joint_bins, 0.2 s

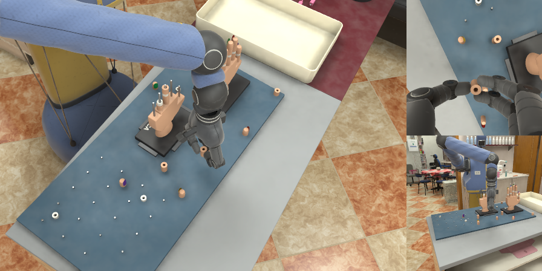R joints 117 15 -122 90 -65 25 -8, 838 -26 109, 2 0 -100, -99 15 -2, 6, tips 0 -16 158, 15 14 160, -15 10 159. Torso joints 612. Camera 1225 -416 1101, -37 36 -85, 63 78 6

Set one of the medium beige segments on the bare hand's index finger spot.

138 131 135 141 122 132 141 0 128 128 128 128 128 128 128 127 128 127
